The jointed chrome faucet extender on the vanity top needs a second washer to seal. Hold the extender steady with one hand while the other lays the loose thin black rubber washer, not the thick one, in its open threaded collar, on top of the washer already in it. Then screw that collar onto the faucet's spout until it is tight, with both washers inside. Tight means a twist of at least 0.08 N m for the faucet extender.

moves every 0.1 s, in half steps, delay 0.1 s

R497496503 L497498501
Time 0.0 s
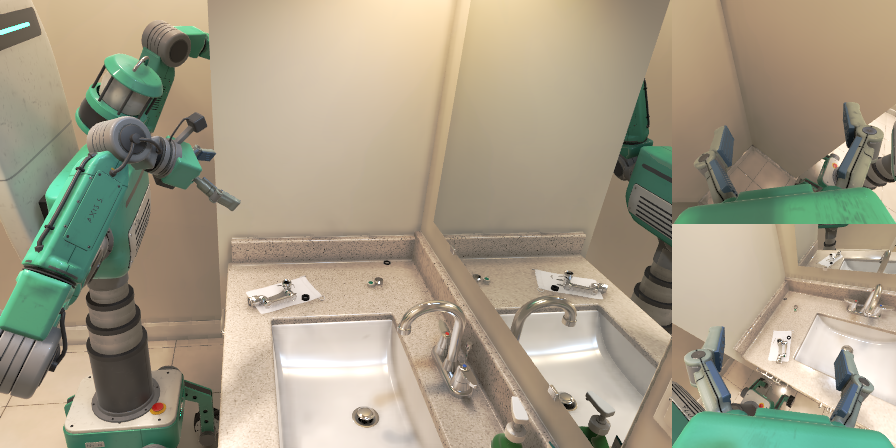C526 R453592476562550561548537421116e397622386 L455593657559539429437468429116e385554622

B495500500
L497498503 B482500500
B466500501
B455499501
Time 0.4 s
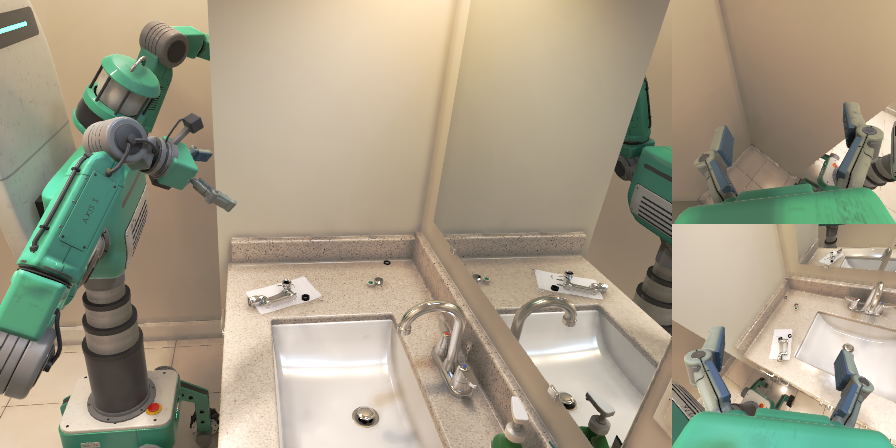C526 R450592475561551561548538421116e394622385 L452594656559539429437467429116e382554622

R487494499 B451499501
B453500501
B463500500
B479500500
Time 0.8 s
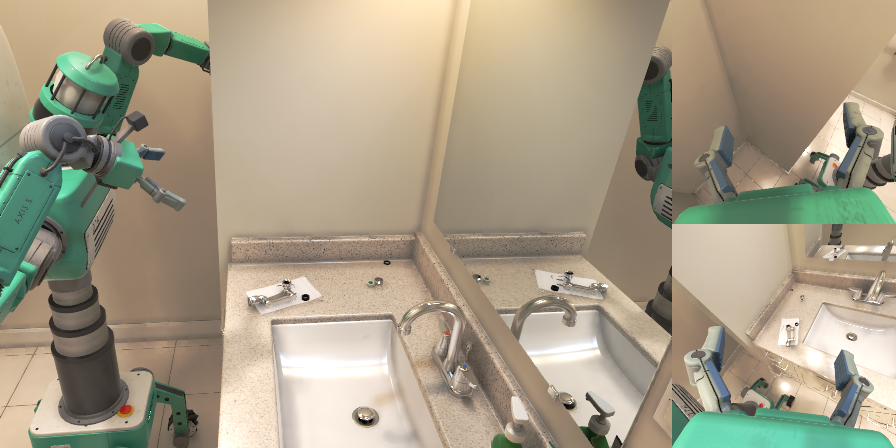C526 R428591471561550561549537421116e375622382 L429593653560539430437468429116e362554618

hold
hold
hold
hold
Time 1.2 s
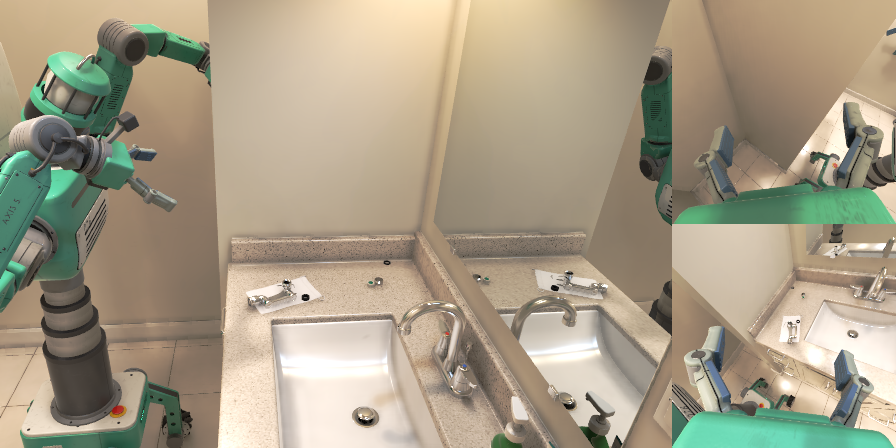C526 R427592471561550561548537421116e370622381 L428594653559539430438467429116e357554618

hold
hold
hold
hold
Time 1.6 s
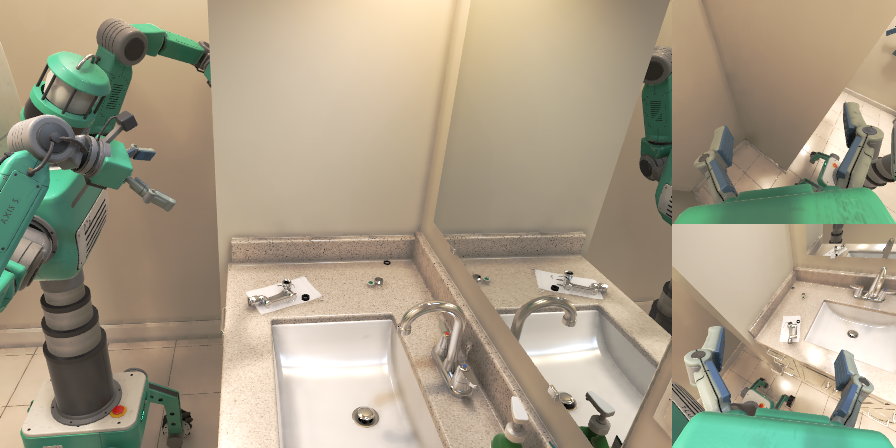C526 R426592471561550561548537421116e370622381 L427593653560539430437468429116e357554618

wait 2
L499500502
L507502505500496500500
L515506506499490497500e500500500
L523512507499486497500e497500501
